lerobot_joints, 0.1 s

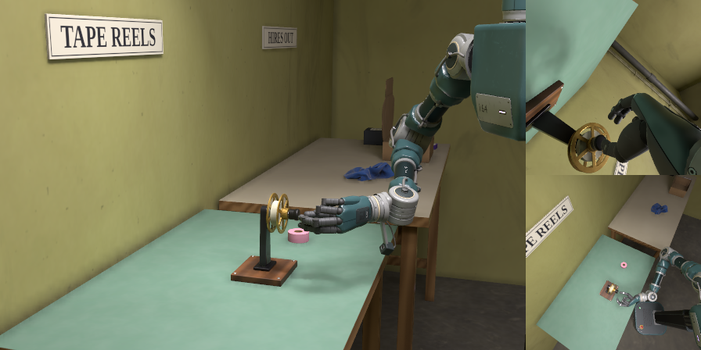R joints 6 53 -66 120 -75 -57 19, 439 -154 150, 89 -45 0, 45 89 -3, 36, tips 15 21 124, 23 73 125, 6 72 125, -10 41 66, -21 39 59. Torso joints 859. Base. Camera 762 1197 541, -16 -97 -21, -99 16 0
{"j1.pos": 5.8, "j2.pos": 53.4, "j3.pos": -66.3, "j4.pos": 119.6, "j5.pos": -74.8, "j6.pos": -57.3, "j7.pos": 19.1, "grip.pos": 38, "thumb_x.pos": 15.1, "thumb_y.pos": 21.2, "thumb_z.pos": 124.1, "index_x.pos": 23.4, "index_y.pos": 72.9, "index_z.pos": 125.0, "middle_x.pos": 6.5, "middle_y.pos": 72.3, "middle_z.pos": 124.9, "ring_x.pos": -9.8, "ring_y.pos": 40.5, "ring_z.pos": 65.9, "little_x.pos": -21.0, "little_y.pos": 39.0, "little_z.pos": 59.3, "t1.pos": 858.9, "forward.pos": 0.0, "left.pos": 0.0, "turn_left.pos": 0.0}

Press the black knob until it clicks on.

{"j1.pos": 7.0, "j2.pos": 52.1, "j3.pos": -65.6, "j4.pos": 118.7, "j5.pos": -73.0, "j6.pos": -56.4, "j7.pos": 18.0, "grip.pos": 38, "thumb_x.pos": 14.4, "thumb_y.pos": 21.4, "thumb_z.pos": 124.1, "index_x.pos": 23.3, "index_y.pos": 73.0, "index_z.pos": 125.0, "middle_x.pos": 6.5, "middle_y.pos": 72.3, "middle_z.pos": 124.8, "ring_x.pos": -9.9, "ring_y.pos": 40.4, "ring_z.pos": 65.3, "little_x.pos": -20.6, "little_y.pos": 38.7, "little_z.pos": 59.1, "t1.pos": 858.9, "forward.pos": 0.1, "left.pos": 0.1, "turn_left.pos": 0.0}
